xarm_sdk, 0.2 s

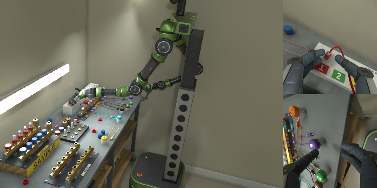R 301 -196 64, 57 0 -82, -81 -17 -56, 50, tips 0 -34 145, 12 33 147, -12 33 147. L 766 229 114, 77 13 -62, 32 -93 19, 25, tips 0 20 145, 12 -19 146, -12 -26 148. Base. Camera -161 2007 1119, 18 -89 -41, -96 -24 10
right.set_servo_cartesian([300.7, -196.2, 64.2, -145.5, -5.6, -81.6])
right.set_gripper_position(335)
right.move_thumb(0.0, -33.9, 145.1)
right.move_index(11.5, 32.9, 146.6)
right.move_middle(-11.5, 32.9, 146.6)
left.set_servo_cartesian([765.9, 228.6, 114.5, 162.7, -49.4, 32.0])
left.set_gripper_position(169)
left.move_thumb(0.0, 19.8, 145.2)
left.move_index(11.5, -19.1, 146.3)
left.move_middle(-11.5, -25.7, 148.2)
base.move(0.0, 0.0, 0.0)

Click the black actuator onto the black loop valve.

right.set_servo_cartesian([299.9, -196.4, 64.4, -145.5, -5.5, -81.6])
right.move_thumb(0.0, -33.4, 145.4)
right.move_index(11.5, 32.7, 146.6)
right.move_middle(-11.5, 32.7, 146.7)
left.set_servo_cartesian([743.2, 224.3, 160.3, 163.1, -48.7, 32.3])
left.set_gripper_position(238)
left.move_thumb(0.0, 29.8, 145.2)
left.move_index(11.5, -28.6, 146.3)
left.move_middle(-11.5, -29.6, 146.7)
base.move(0.0, -0.1, 0.0)
